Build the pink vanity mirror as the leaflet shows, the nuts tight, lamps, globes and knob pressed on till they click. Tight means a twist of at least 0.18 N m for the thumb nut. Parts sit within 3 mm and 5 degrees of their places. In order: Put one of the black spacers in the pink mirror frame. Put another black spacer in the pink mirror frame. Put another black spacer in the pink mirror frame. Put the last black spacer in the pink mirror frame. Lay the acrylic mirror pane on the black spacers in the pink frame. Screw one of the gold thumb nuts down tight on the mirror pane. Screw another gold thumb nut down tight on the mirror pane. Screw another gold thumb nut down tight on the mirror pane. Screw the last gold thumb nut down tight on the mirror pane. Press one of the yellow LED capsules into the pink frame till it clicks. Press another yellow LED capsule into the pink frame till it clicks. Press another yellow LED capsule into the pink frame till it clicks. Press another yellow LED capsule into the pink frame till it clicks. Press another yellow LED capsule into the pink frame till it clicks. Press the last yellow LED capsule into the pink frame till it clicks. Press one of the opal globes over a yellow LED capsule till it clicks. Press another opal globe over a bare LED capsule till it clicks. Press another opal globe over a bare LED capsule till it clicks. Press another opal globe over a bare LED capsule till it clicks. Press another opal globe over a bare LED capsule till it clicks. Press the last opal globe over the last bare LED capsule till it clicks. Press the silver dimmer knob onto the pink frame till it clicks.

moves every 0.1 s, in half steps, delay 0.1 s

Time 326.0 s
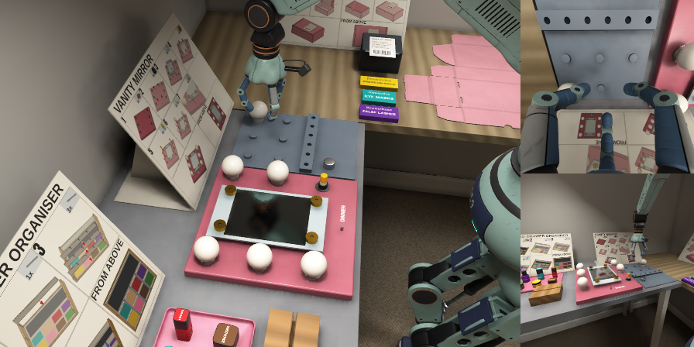C543 R502681503500600499436500423056t500464646i531518647m468518647e567573467

R485530584502498501500
R487530572502498501500
R493526550
R496522528500498500500
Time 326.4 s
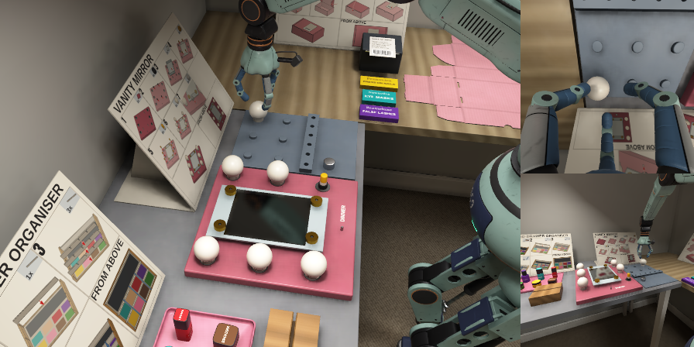C543 R499687522500600500437500422056t500464646i531518647m468518647e564588477

R498512512
hold
hold
hold
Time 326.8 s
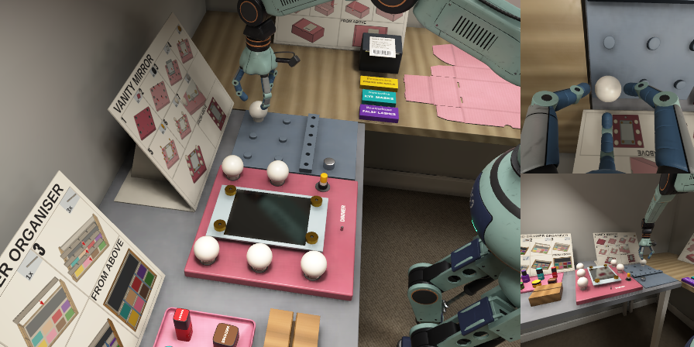C543 R499690526500600500438500421056t500464646i531518647m468518647e563593480

R498522499
R496542499
R498542499
R500528500t500505500i496498500m505498500
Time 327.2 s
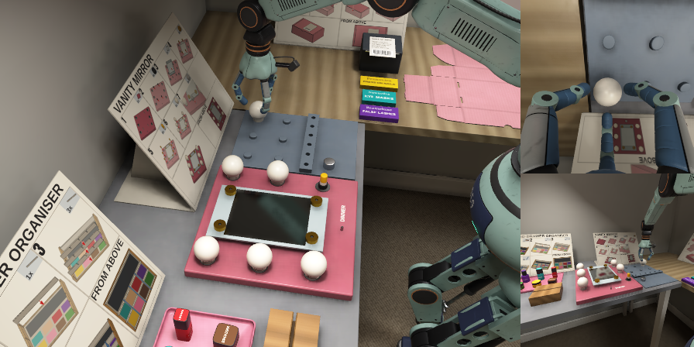C543 R498695525500600500438500421056t500464646i531518647m468518647e563596480

R500516500
R500508500i496498500m505498500
Rt500505500i496498500m504497500
Ri496497500m504497500
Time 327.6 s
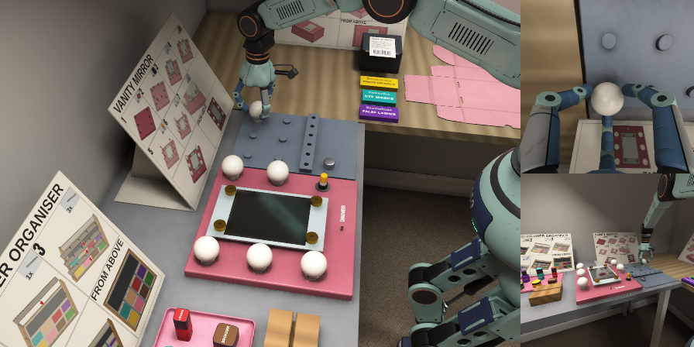C543 R498699525500600500438500421048t500468646i528516647m473516647e562598481

Rt500499500i501500500m504497500
Rt500504499i494496498m506497498
R500498500t500514495i483490492m517490492
R500486500t500524490i472484485m526485485
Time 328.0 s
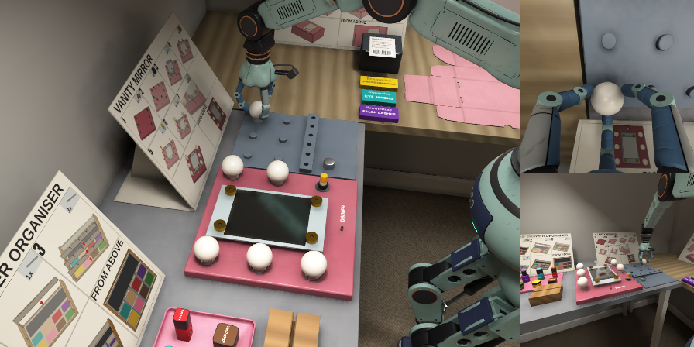C543 R498699525500600500438500421044t500469647i527515647m475514647e562598481

R501468498t500525489i470483484m528484484
R507448487
R516436472
R527442448500500500500i472482485
